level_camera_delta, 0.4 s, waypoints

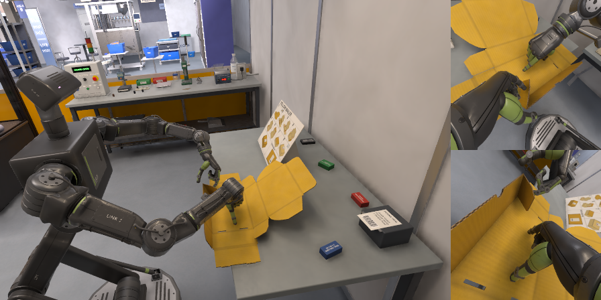R -24 737 822, 10 100 0, -10 1 99, 71, tips 16 -12 123, 15 105 124, 6 43 74, -10 40 66, -22 39 59. L -137 672 952, -40 71 -58, -92 -29 27, 39, tips 15 -9 125, 15 -84 125, 6 -43 74, -10 -40 66, -22 -39 60. Base. Camera 1530, -4 47 88, 100 8 0

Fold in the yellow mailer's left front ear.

R497514497495500501485t501504501i503493503m500500501r500500500l501500500 L476509472500500500501t500500500i500499500m500500500r500500499l500499499 B500500500
